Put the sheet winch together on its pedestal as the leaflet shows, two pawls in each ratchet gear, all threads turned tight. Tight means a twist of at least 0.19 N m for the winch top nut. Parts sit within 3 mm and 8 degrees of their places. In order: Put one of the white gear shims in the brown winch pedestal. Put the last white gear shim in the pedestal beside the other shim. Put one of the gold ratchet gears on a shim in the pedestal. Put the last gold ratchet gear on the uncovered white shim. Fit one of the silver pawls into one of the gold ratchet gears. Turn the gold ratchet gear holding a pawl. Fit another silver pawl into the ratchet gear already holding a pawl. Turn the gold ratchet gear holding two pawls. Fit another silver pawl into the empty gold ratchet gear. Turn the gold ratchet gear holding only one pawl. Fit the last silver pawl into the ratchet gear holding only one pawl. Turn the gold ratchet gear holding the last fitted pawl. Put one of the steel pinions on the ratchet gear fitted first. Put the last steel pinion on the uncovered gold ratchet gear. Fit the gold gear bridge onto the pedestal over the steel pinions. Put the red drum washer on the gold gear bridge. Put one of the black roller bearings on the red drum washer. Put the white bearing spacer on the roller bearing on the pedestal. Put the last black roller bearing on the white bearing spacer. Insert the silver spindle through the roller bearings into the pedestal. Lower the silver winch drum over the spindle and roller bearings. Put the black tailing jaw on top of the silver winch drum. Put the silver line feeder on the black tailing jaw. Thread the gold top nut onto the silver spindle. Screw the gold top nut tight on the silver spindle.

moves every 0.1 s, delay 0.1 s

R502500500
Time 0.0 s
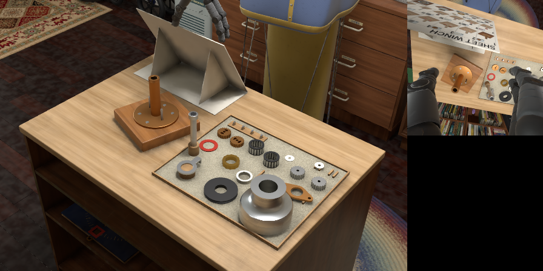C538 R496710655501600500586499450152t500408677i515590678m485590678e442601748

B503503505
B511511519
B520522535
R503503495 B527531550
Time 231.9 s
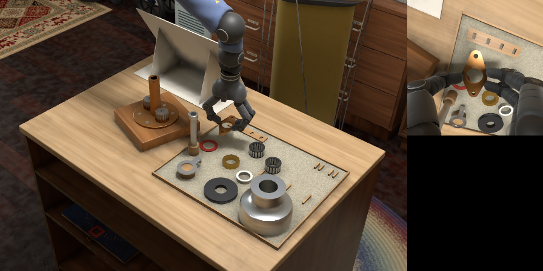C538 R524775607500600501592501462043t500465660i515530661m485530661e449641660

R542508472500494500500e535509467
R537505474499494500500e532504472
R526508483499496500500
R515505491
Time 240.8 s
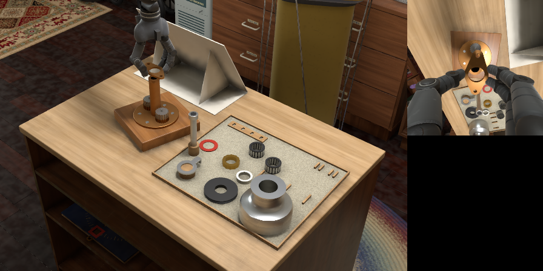C538 R459737633501600500585499553045t500467678i515534680m485534680e414620725

R501508501
hold
hold
hold
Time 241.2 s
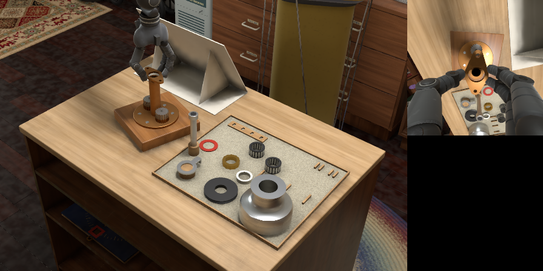C538 R459739633500600500585500553045t500467678i515534680m485534680e414620725

hold
hold
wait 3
R502502501
R502505500
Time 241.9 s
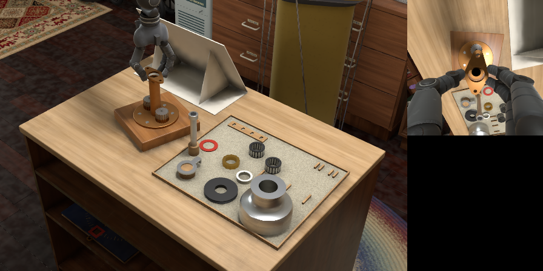C538 R459739633500600500585500553045t500467678i515534680m485534680e414620725

R501506500
R501504500
hold
R501501500
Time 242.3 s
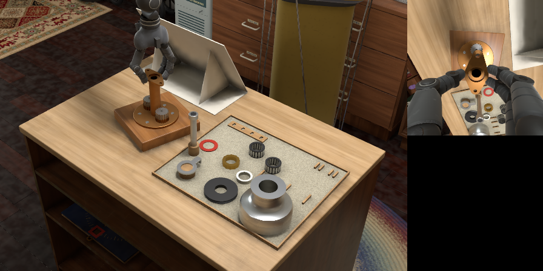C538 R459741632500600500585500553045t500467678i515534680m485534680e414621724

hold
R502501501
hold
R502501502
hold
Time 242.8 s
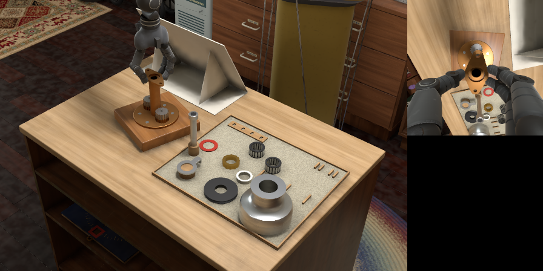C538 R459741632500600500585500553045t500467678i515534680m485534680e415621724

R501502503
R501502502
R500502502
R500502501
R501502500
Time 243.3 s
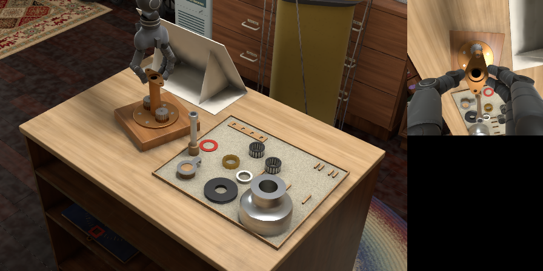C538 R459741633500600500585500553044t500467677i515534679m485535680e414621724

hold
R502503501
hold
hold
